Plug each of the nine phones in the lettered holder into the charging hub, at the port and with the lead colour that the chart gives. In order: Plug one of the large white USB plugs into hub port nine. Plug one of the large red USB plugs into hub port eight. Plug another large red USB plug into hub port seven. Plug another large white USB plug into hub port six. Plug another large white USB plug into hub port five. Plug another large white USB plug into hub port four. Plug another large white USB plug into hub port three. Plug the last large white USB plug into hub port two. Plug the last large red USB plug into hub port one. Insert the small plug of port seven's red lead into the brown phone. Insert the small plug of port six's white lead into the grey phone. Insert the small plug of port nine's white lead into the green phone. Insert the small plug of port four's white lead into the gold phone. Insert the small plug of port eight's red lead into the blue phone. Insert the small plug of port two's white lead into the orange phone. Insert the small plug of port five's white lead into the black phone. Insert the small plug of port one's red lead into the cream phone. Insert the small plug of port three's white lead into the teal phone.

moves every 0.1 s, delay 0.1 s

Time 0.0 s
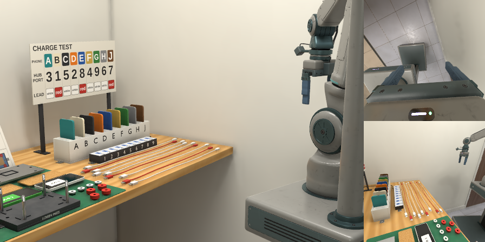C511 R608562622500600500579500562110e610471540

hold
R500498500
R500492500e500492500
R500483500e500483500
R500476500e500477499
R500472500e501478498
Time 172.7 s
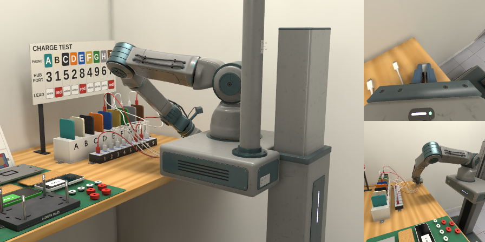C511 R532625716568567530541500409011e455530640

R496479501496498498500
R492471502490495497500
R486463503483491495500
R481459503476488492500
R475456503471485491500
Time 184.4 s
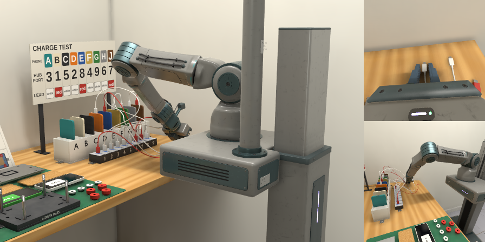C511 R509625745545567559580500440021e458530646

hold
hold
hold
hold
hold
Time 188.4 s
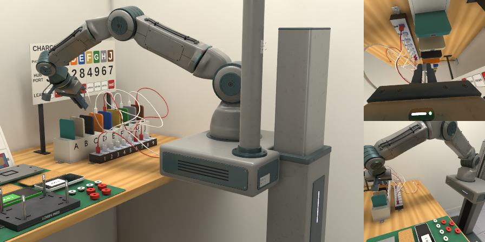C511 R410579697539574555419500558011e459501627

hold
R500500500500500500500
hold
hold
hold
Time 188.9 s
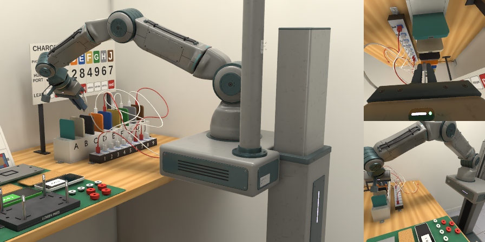C511 R409579698539574555418500557011e459502627

hold
R500502506
R500503512
R501505518
R501506519
R500506515
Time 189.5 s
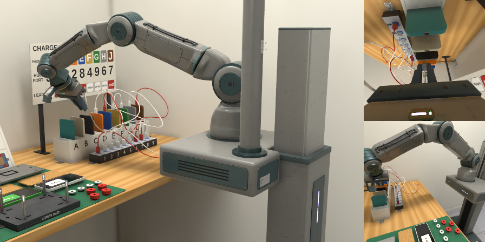C511 R409581702539574555418500557011e458505630

R500507509
R500506504
R500506501
R500507500
R500509500
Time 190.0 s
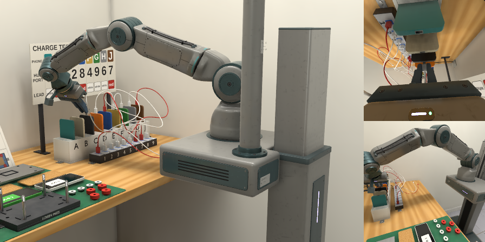C511 R409584706539574555418500557011e458509633

R500510500
R500511499
R500510500
R500509500
hold
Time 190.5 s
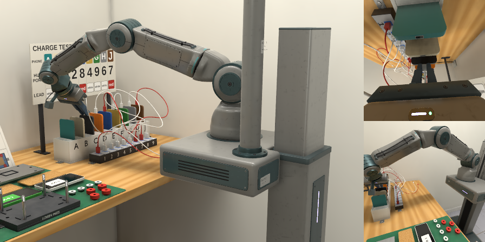C511 R410586706539573556418500557011e457510633

hold
R500508500
R500509500
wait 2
R500504500
R500500500
hold
R500499500499500500510
hold
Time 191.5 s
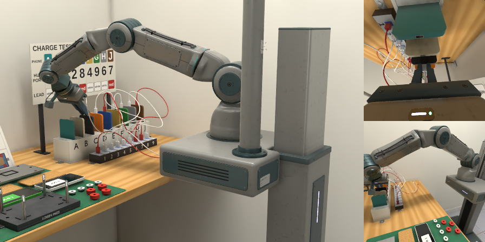C511 R410586706539574555418500557011e458510633

hold
R500500500
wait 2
R499496497
R498491494501501501500
R497482488502503504500
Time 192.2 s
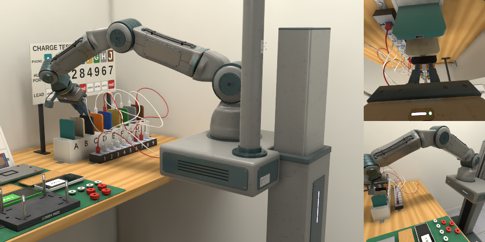C511 R409586706539574555418501557021e457510633

R498475484503507507500
R502466482506512513500
R510462484509517518500
R522463489511521522500
R533468496511524525500
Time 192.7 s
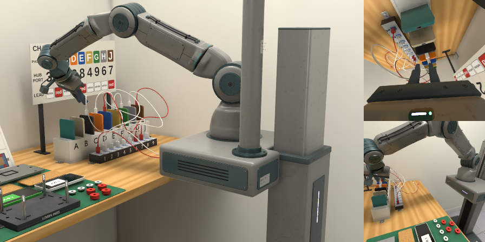C511 R410572699534575556430481569021e462496626

R542478504511526526500
R549485509510526525500
R552492512510526524500
R553495514510527524500e525474487
R554499514509527524500e521479488
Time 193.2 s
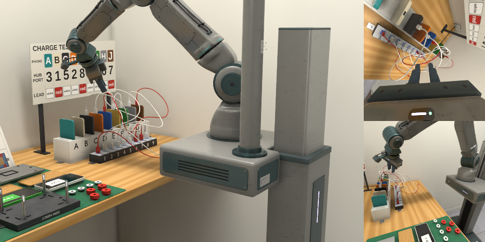C511 R432561701525577558482445581021e477473617

R554502514508527523500
R554504514508528522500
R554506514508528521500
R553509513507528521500
R553512512506528520500
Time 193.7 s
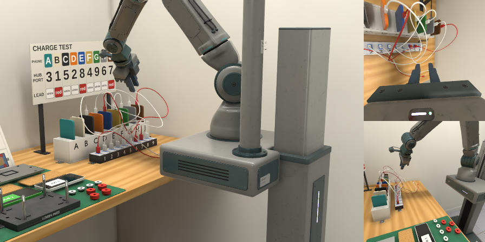C511 R457562707522578559539438568021e486465613

R553515512506529519500
R553518512506530518500
R552521510505530517500
R551524509504530516500
R550526509504530515500
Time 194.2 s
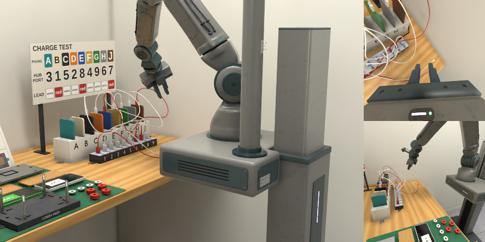C511 R487570713525580555587456523021e486466616

R549528508504531514500
R547531507504531514500
R545534506503531514500
R541539505503532513500
R535543504503532511500
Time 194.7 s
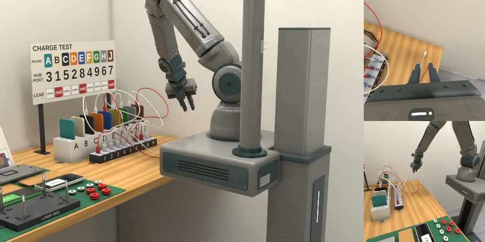C511 R510584717531583547594479474021e484472631

R527546502502530510500
R520547502502527509500
R514543501502521507500
R508537500501514504500
R504526499500507502500
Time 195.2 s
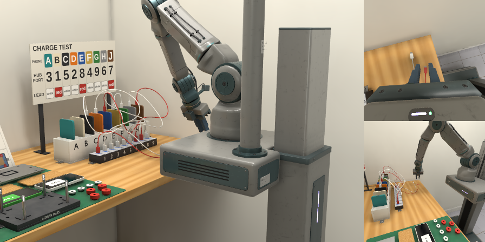C511 R526609719537587531568498426021e483487651

R502516500500503501500
R500507500
hold
hold
hold
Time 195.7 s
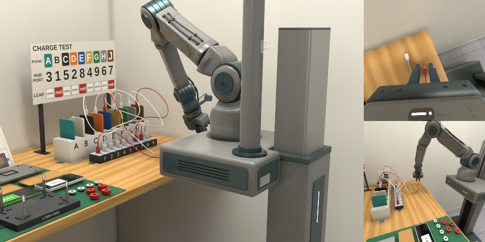C511 R527617718538588529562499422021e482493655

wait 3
R498503498503500496500
R496507496507499491500
R491510492511499486500
R490510492514499483500
R492510495513499485500
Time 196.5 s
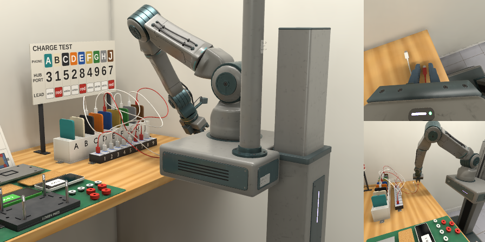C511 R525619717546581536563499422021e468504647

R496510499510499490500
R502509501505500495500
R504508502
R503505502
R502503501
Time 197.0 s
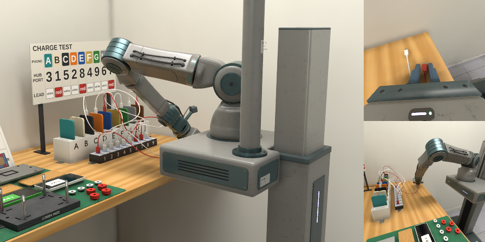C511 R524624716558567547564500423021e453527632

R500502500
R499501500500500500479
hold
hold
hold
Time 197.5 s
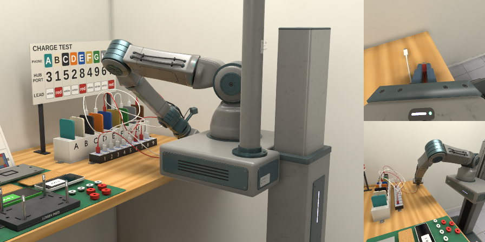C511 R524625716558567547563500423011e453528633

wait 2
R500495500
R498488500499499499500
R494477501496496497500
R490466501492493495500
R482456502486489492500
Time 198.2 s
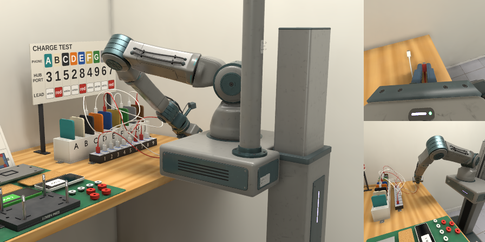C511 R522618717558567547566495425011e453523632

R474450502481486488500
R466450499478483486500
R460452495477482485500e515457485
R455458487477481486500e514462482
R453464480478482486500e511470479
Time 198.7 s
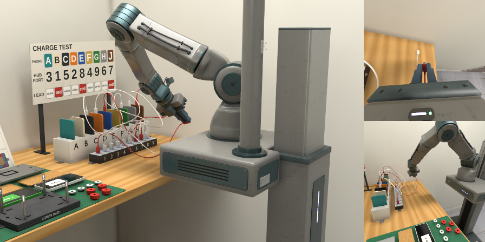C511 R506593716561569539578457455011e459500625

R450472472480482487500
R449477467481482487500
R449481463482481487500
R449485461482480488500
R449488460482478488500
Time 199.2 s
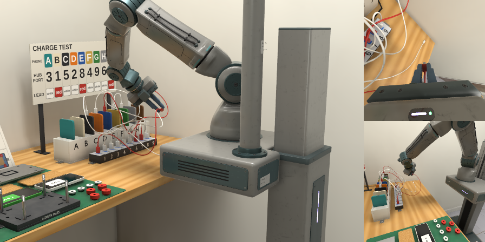C511 R480580700564568536572431501011e463488612

R450489460482476488500
R449491461481473488500
R448491463480472487500
R448492468479470486500
R449493472478468486500
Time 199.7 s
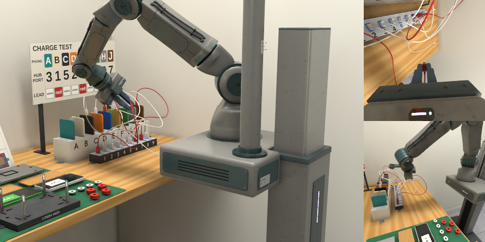C511 R453575680561567542542427554011e465484603

R450494480478467486500
R450495487478466485500
R453497498478465485500
R456499506479465484500
R460500514480465484500
